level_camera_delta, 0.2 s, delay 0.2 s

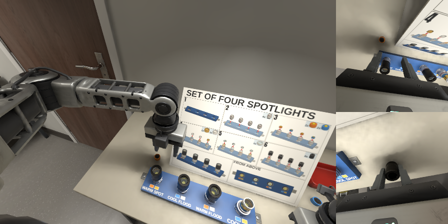R 337 482 23, -7 98 -20, 95 0 -32, 35. L -6 396 249, 0 100 0, 95 0 -32, 54. Base. Camera 508, 0 67 74, 100 0 0

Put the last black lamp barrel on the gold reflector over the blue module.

R488459508500500500490 L500500500500500500500 B500500500
